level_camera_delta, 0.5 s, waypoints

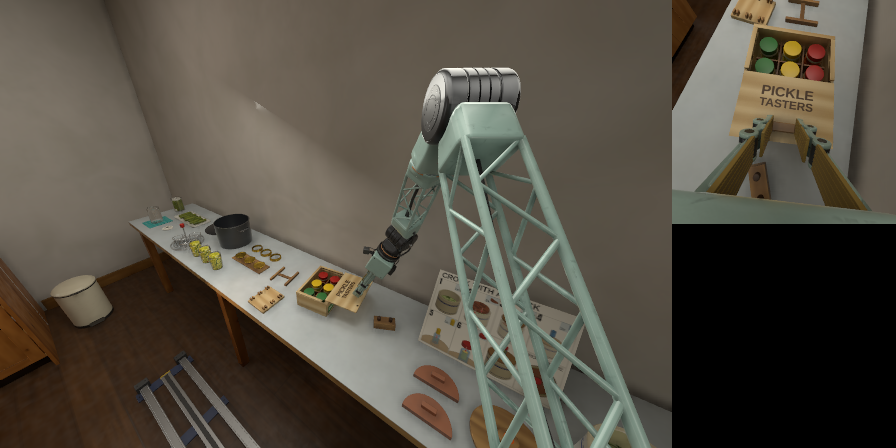R 108 703 762, -37 91 20, 46 -1 89, 43. Base. Head 0 27. Camera 830, 0 45 89, 100 0 0

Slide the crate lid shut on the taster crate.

R498517500500499501491
